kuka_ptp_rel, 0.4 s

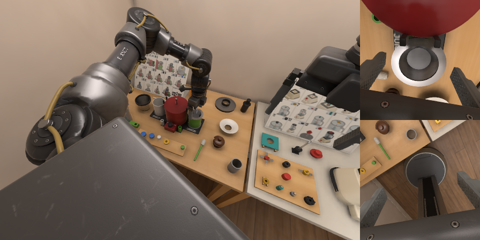R joints 158 1 -122 110 -35 54 -153, 380 -19 471, 0 0 -100, 0 -100 0, 110. L joints 102 39 -124 99 -62 6 67, 529 326 128, 0 0 -100, 99 15 0, 101. Torso joints 764. Base. Head 43 52. Camera 107 52 673, 45 42 -78, 68 -73 0

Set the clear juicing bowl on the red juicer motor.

R: PTP_REL {A1 -0.14, A2 -0.15, A3 -0.20, A4 -0.35, A5 -0.02, A6 0.15, A7 -0.26}
L: PTP_REL {A1 8.26, A2 8.18, A3 -2.88, A4 0.95, A5 -3.97, A6 4.52, A7 -8.16}
